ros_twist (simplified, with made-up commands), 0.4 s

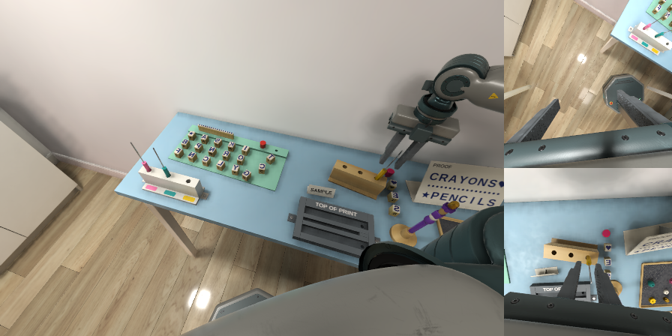R 346 -542 151, -1 0 -100, -74 -67 0, 30. L 424 456 390, 0 0 -100, 0 -100 0, 128. Base. Camera 123 -26 631, 57 -21 -80, -35 -94 0

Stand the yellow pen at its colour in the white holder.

right_twist: {linear: {x: -0.001, y: 0.000, z: -0.093}, angular: {x: 0.00, y: 0.00, z: 0.00}}
right_gripper: {position: 0.030}
left_twist: {linear: {x: 0.000, y: 0.000, z: 0.000}, angular: {x: 0.00, y: 0.00, z: 0.00}}
left_gripper: {position: 0.128}
cmd_vel: {linear: {x: 0.000, y: 0.000}, angular: {z: 0.000}}
